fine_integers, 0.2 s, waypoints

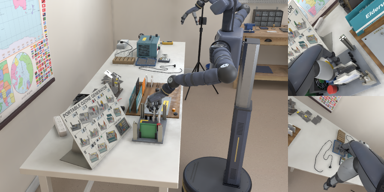R 361 -411 441, 0 0 -100, 100 0 0, 96, tips 15 -12 123, 21 106 124, 4 106 125, -13 107 122, -28 104 102. L 386 470 100, 1 1 -100, -98 -18 -1, 3, tips 15 -38 124, 25 -55 126, 7 -56 125, -10 -43 56, -22 -41 51. Base. Camera -45 1950 909, 29 -86 -42, -95 -32 0
36136,-41066,44131,-22209,-22213,-3,9600,1493,-1205,12306,2112,10564,12424,394,10633,12532,-1255,10668,12163,-2816,10436,10223,38583,47013,9991,-24034,19990,-56,253,1539,-3783,12435,2481,-5505,12564,739,-5568,12526,-1044,-4294,5582,-2188,-4141,5092,0,0,0

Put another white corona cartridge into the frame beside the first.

36144,-41073,44122,-22209,-22213,-3,9600,1492,-1200,12307,2112,10562,12425,393,10631,12533,-1256,10666,12164,-2816,10434,10224,38512,47007,9881,-24055,19992,-33,0,1539,-3883,12436,2481,-5406,12564,739,-5469,12526,-1067,-4327,5562,-2144,-4137,5088,1,4,2
